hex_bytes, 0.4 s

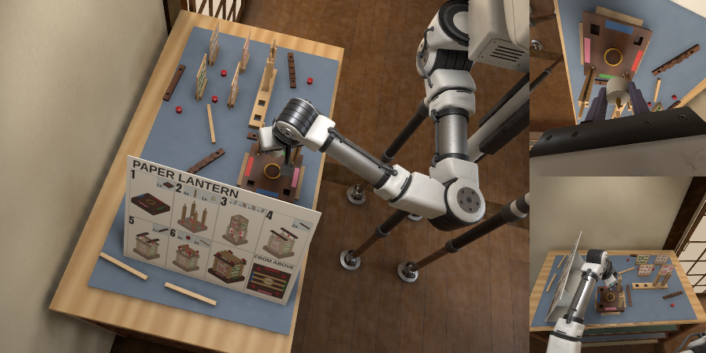R 114 885 508, -6 96 26, -97 0 -23, 36. Base. Camera 1852, 9 90 43, 100 -10 0

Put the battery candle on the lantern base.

93F7E6B6587E8019F5FFF800800800
